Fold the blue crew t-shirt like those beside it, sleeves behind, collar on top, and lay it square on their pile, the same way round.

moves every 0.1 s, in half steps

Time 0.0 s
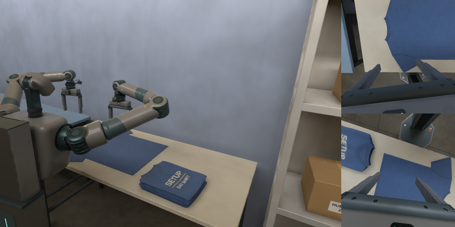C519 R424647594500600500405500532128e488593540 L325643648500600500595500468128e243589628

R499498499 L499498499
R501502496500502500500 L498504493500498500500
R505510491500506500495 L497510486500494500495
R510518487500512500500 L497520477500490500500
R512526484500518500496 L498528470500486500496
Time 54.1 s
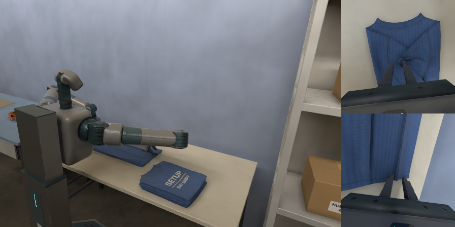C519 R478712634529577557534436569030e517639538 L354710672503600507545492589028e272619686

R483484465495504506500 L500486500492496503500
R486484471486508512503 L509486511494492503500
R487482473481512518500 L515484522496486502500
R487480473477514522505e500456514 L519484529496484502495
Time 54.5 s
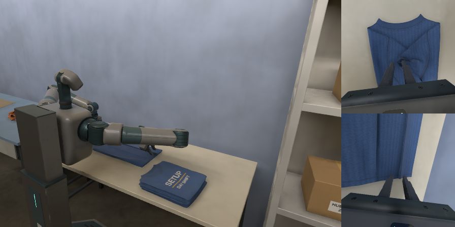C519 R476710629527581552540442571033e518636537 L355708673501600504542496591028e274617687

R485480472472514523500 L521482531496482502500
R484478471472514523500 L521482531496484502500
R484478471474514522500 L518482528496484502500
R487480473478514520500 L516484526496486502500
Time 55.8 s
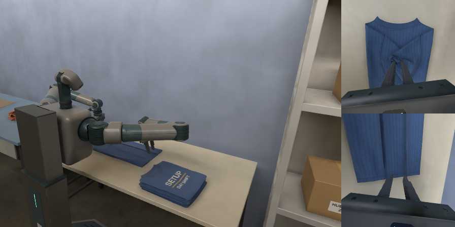C519 R473705623515594530557467575035e517627540 L360704681500600500529500596020e278615688

R493498487499510501500 L502498504
R490498482499514504500 L503498508500498500500
R487498479499520504500 L505500510e511494503
R485498475497524506500 L505500513499496501500
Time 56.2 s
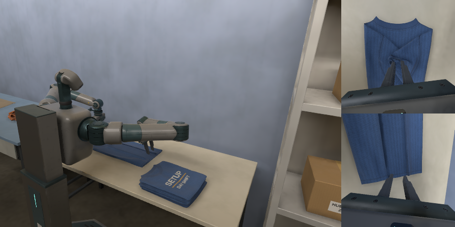C519 R471705621516595528564468570035e517627540 L360704682500600500528500596020e278615688

R484498471497526506503 L506500514499496501500
R481500468496530507500 L508500515500494500500
R479500467497534509500 L508502515500494500500
R476502464496538510500 L508502515500494500500
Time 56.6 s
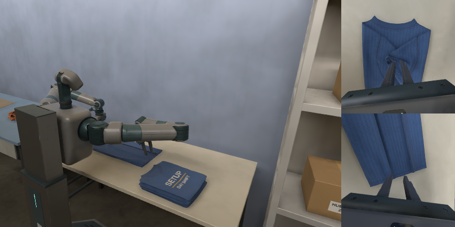C519 R468705616516596524576472559038e517628541 L361705685499600500525501597020e279615688

R476502464496540510500 L509504517499494499497
R478502462495542511500e497500511 L508504518499494499500
R478504462495544511500 L508506518500494500500
R478504462495544511500 L508508518500494500500
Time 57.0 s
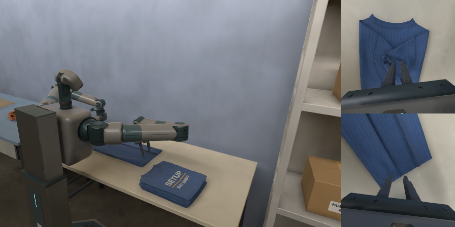C519 R465706610515597518589479540038e517629542 L363706688499600499522501598017e281616689

R476506464495546511500 L509508517500494500500
R479508467495548511500 L508510515500492500500
R479512469495548511500 L508512515500492500500
R481512471493548513500 L506514511500492500500
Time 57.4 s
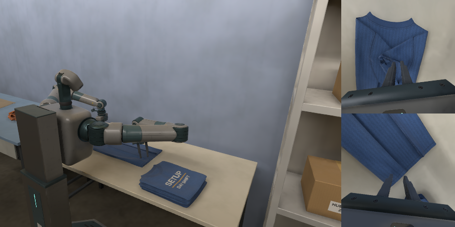C519 R462707605513599511598486515038e517631542 L364708691499600498518502598017e282617689

R481514474493548513500 L506516511499492499500
R484514476495548511500 L505518510
R485516478495546511500e500512497 L503518508499494501497
R488516481496544510500 L503518506499494501500
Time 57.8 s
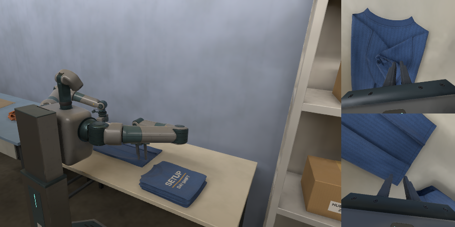C519 R459710601508600505599492489038e517633542 L365711693499600497514503599014e283619690

R488516483495542511500 L503518506499492501500
R491518486496540510500 L502518504
R493516490496538510500 L502518504500494500500
R493516493497536509500 L500516503500494500500
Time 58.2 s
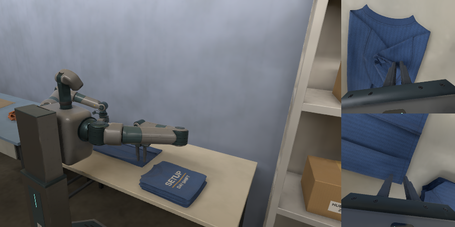C519 R458712600504600502595497470038e517635541 L365713693499600497511504599014e285620690

R493514493497532509500 L500516500
R494512495497524506500 L500514500
R496512496499516504500 L500514497500498500500
R497510497 L499512499
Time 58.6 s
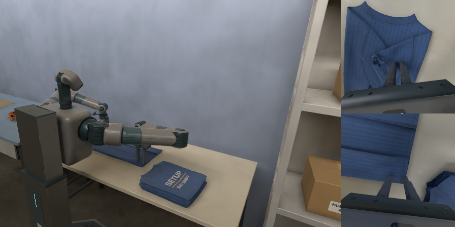C519 R457715599500600500589500455038e517638540 L365716694499600496509504600014e286622690

R499508499 L499510499e504498501
R500504497 Le504498501
hold
hold
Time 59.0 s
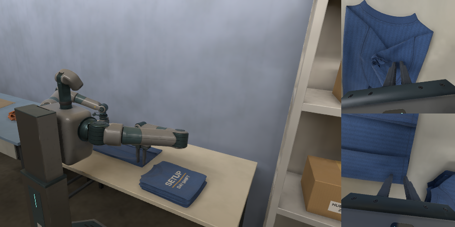C519 R457716599499600500589500455038e517638539 L365717694499600496509504600014e286621690

hold
hold
L500500497
hold
L500502497
hold
hold
L499500499
hold
hold
L499502499
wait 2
L498500493501500499510
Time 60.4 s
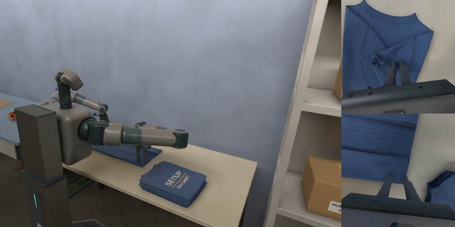C519 R457716599500600500589500455038e517638539 L365718694499600496509504600014e286622691

L498500487500500500520
L498500484
L497500483500500500511
L498500482
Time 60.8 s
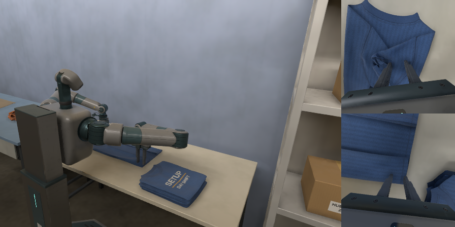C519 R457716599500600500589500455038e517638539 L365718692499600497509504600044e286622690

L498500482500500500510
L498500482
L498500482500500500511
L497500483
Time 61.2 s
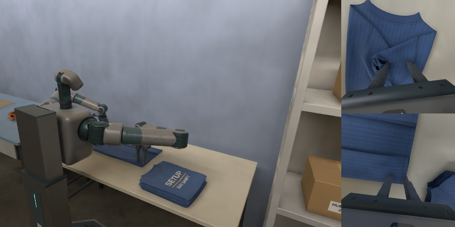C519 R457716599500600500589500455038e517638539 L365718689499600497509503600065e286622690

L497498483500500500510
L495498482
L497498480499500499511
L498500482
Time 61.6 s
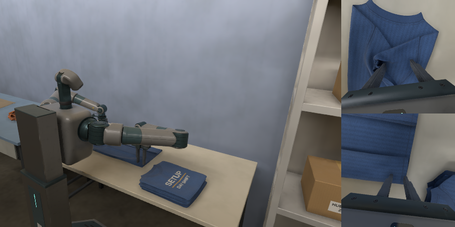C519 R457716599500600500589500455038e517638539 L365718686499600497509503600086e285622690

L498500482500500500510
L498498482500500500500
L498498482500500500510
L497498483
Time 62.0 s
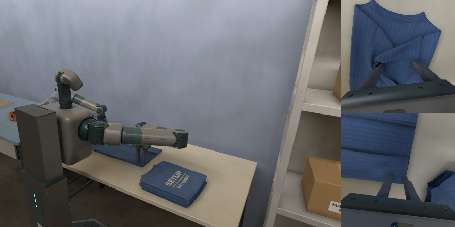C519 R457716599500600500589500455038e517638539 L365717684499600497509503600105e285622690

L497500483500500500511
L497500483
L498500482500500500510
L498498482
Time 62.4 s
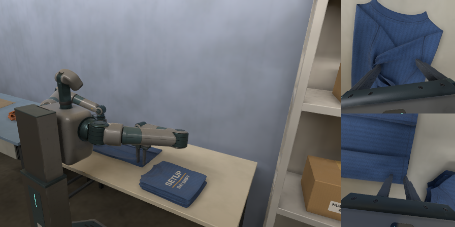C519 R457716599500600500589500455038e517638539 L364717681499600497509503600126e285622690

L498498482
hold
hold
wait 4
L499494499
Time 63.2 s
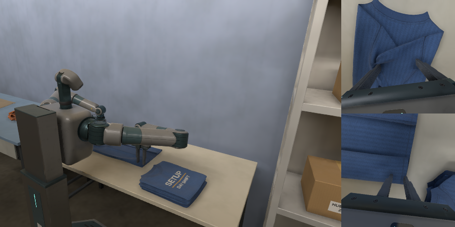C519 R457716599500600500589500455038e517638539 L364717680499600497509503600126e285622690

L499490499
L498484493
L498480490
L497474483
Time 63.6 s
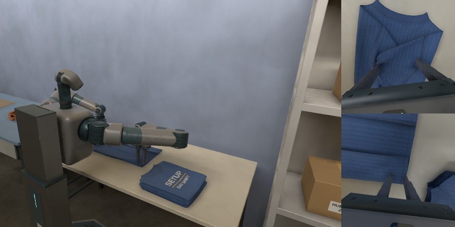C519 R457716599500600500589500455038e517638539 L364715679500600497509503600126e284621690

L498470479
L496464475e501478499
L501462476500502500495e504474498
L514466480500508500500
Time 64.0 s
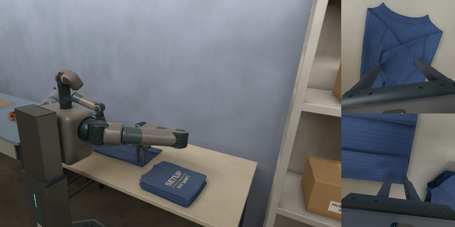C519 R457716599500600500589500455038e517638539 L364710676500600497509503600125e284618690

L528476485500518500491
R500498500 L544480492500526500500
L552482494500532500494
L559482496501536499500
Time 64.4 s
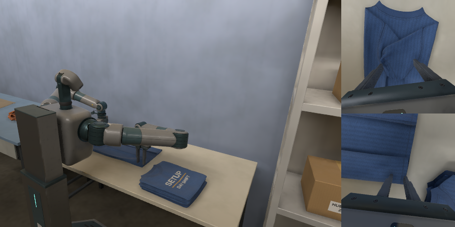C519 R457716599500600500589500455038e517639539 L370707674499600497520503598110e290616691

L563482494501538499493
L566482494501540499500
L568480492501540499494
L569480494501542499500
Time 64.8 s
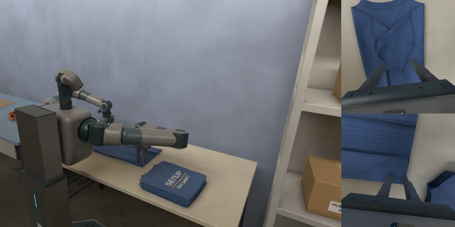C519 R457716599500600500589500455038e517639539 L380704674499600498541503591097e300614692

L569480494501542499494e572488502
L569482494501542499500e575486499
L566480494503540497494
L563482494503538497500
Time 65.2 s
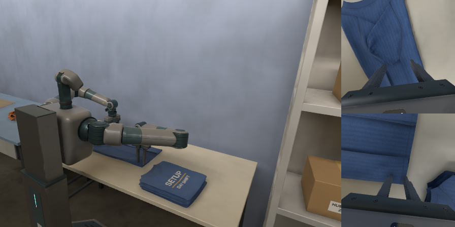C519 R457716599500600500589500455038e517638539 L391701673499600498561502579085e312612692

L561482494503536497496
L556484496501534499500
L549486494501530499500
L534490496501522499500
